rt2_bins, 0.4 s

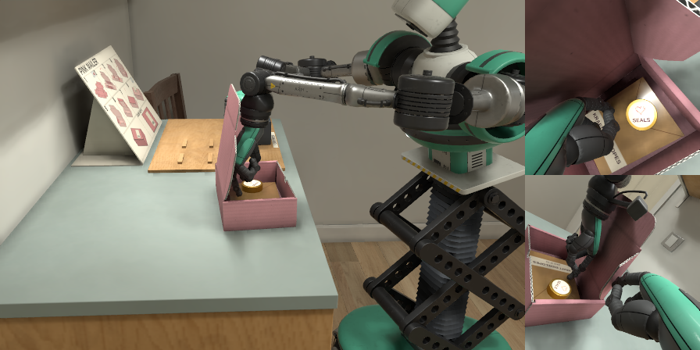R 552 -108 963, 28 25 -93, 69 62 37, 0, tips 32 78 94, 26 108 122, 6 40 64, -10 37 58, -22 37 55. L 556 70 912, -50 8 -86, -85 13 51, 0, tips 32 -78 95, 27 -106 123, 6 -40 64, -10 -38 58, -22 -38 55. Base. Camera 881 1096 1347, -28 -89 -36, -95 30 1

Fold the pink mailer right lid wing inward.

0 153 159 128 128 129 104 255 128 128 128 130 130 128 128 128 128 128 128 128 128 128 128 128 128 128 128 128 128 255 128 128 128 129 126 127 128 128 128 128 128 128 128 128 128 128 128 128
